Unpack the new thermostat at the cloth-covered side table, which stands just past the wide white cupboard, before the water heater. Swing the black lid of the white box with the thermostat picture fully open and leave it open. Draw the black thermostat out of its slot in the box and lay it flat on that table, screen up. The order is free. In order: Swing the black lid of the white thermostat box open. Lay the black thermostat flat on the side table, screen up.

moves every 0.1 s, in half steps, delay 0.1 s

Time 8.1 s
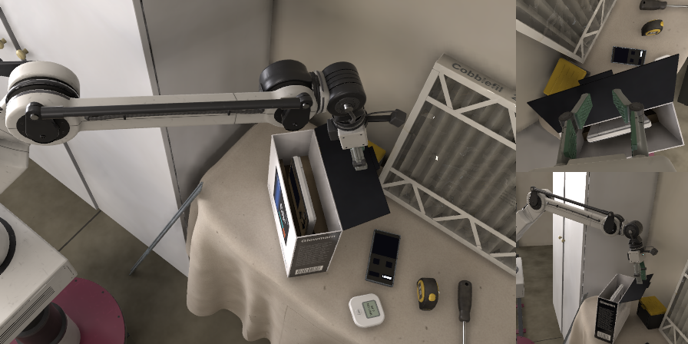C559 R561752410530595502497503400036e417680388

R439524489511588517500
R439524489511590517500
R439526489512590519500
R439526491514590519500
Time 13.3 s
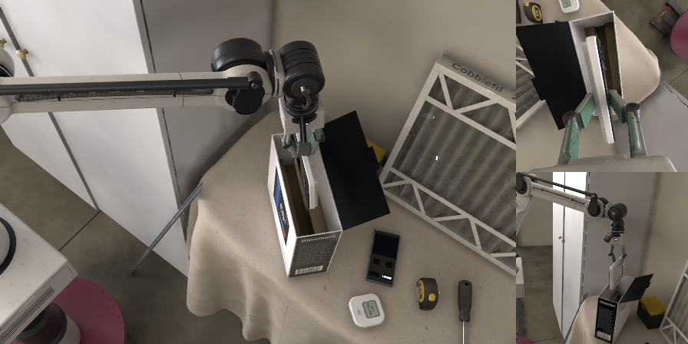C559 R530738405512599501402512483022e396663384

R496498498500496500500
R490498499500490500500
R478498498498476498500
R466496497494460497500
R450496496492442497500
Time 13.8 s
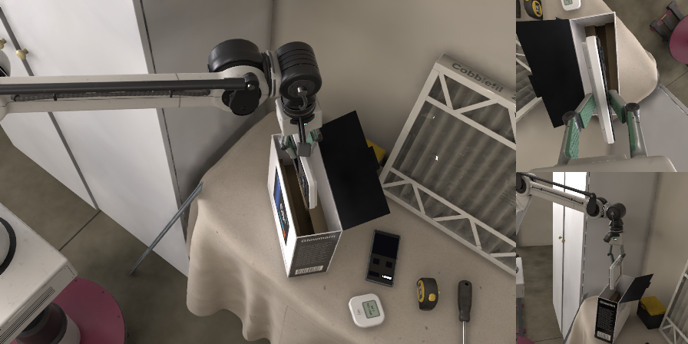C559 R528738405512599502404512475022e395663384

R435496493488426497500
R423496492488414497500
R417494491486404497500
R415494491486402497500
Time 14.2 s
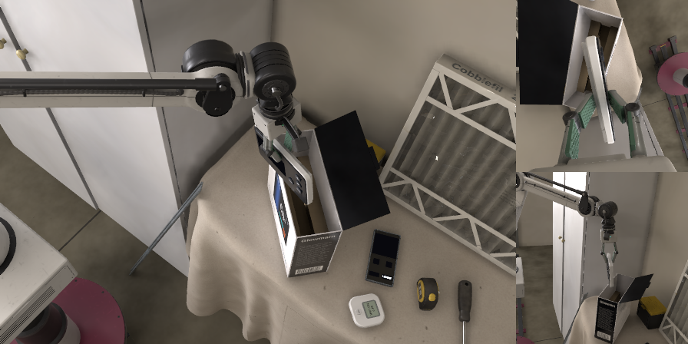C559 R517737404514599501424512437022e385658383

R415494491486400495500
R415496493486400495500
R413496493486400495500
R417500495484400497500
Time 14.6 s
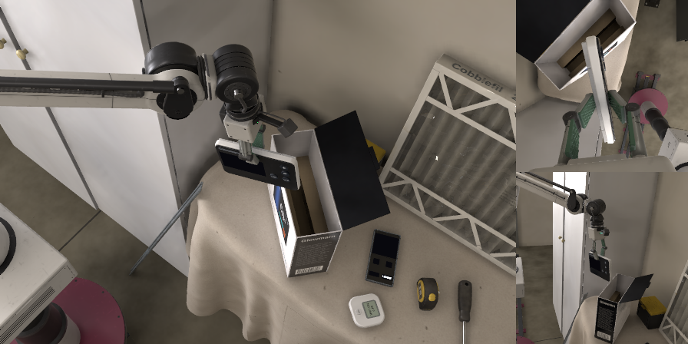C559 R503737402516599502472506404022e371652381

R425508496484400495500
R440524501482400496500
R458546507481400492500
R479568516479400490500
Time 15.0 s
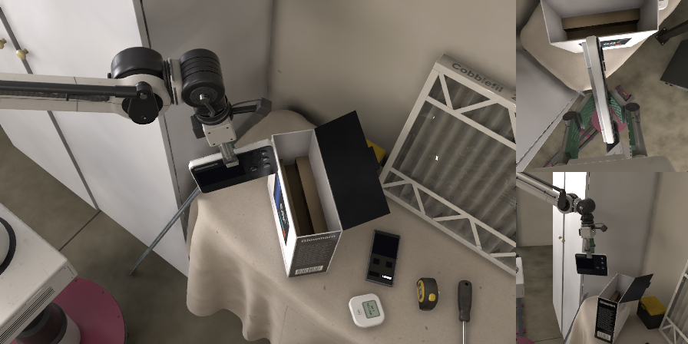C559 R491739402518598502529497404022e358649379

R498586520479400488500
R510598525477402488500
R514604527477402488500
R516606527477404486500
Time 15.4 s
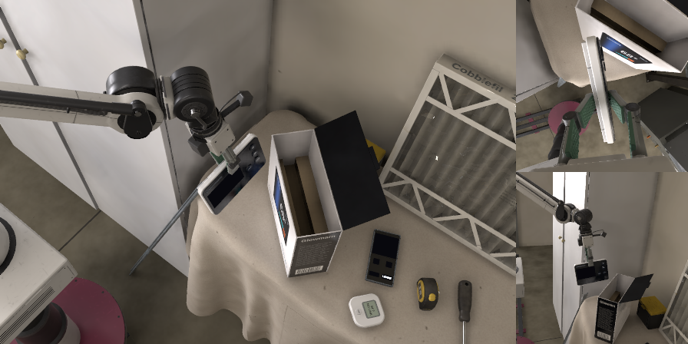C559 R490754405524597502576483437022e358650379

R516606529479408486500
R520612528480418482500
R524620528482432479500
R530626526486448477500
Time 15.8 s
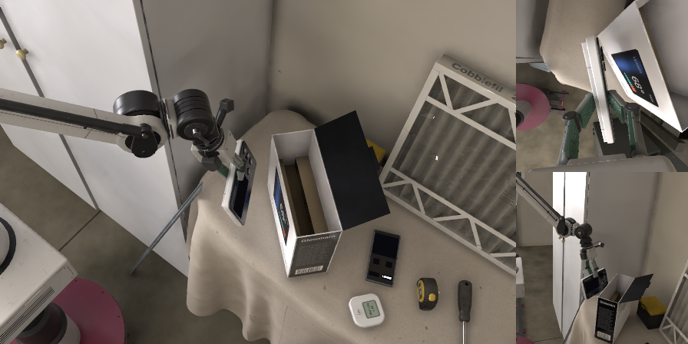C559 R493770410530595504594471481022e368652382

R532628525488462475500
R532620523492472477500
R528604520494480478500
R521582514497486484500
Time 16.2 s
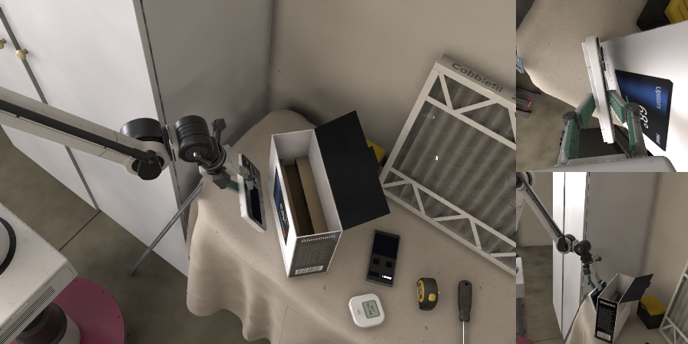C559 R498792414542591507590458508022e383657387

R515560507499492488500
R508544503
R504534502500500496500
R502524500
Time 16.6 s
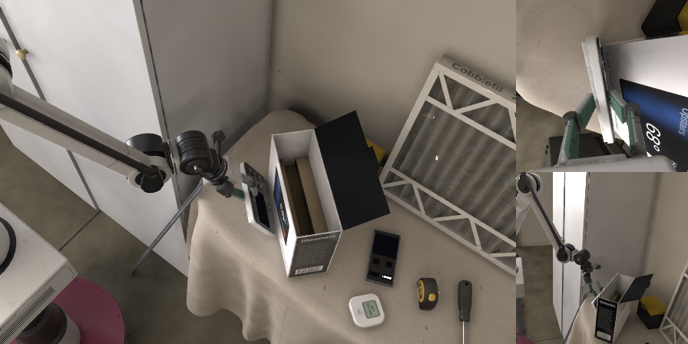C559 R501805416548587508586451514022e394663390

hold
R500504500
R500500500502500498500
hold
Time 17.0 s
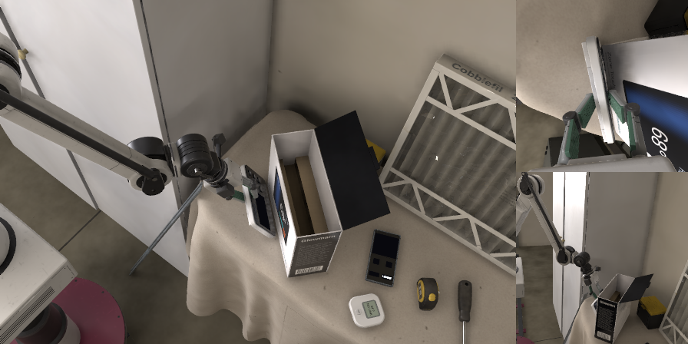C559 R502808416549587508586450514022e397665391

hold
R492508499500500500510
R482518497500500500507
R473526494
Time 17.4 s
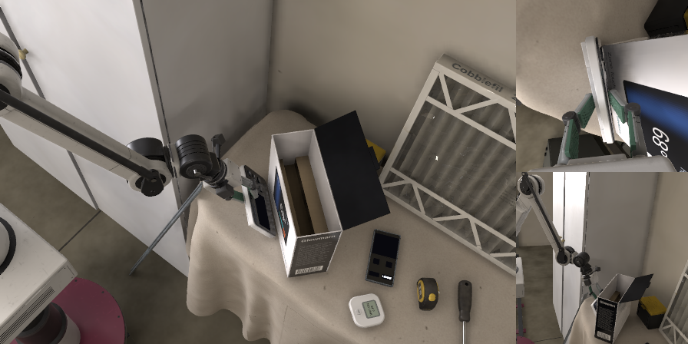C559 R501809416549587508585450514029e397665391

R471530494500498500517
R471534494
R473536494
R478538496
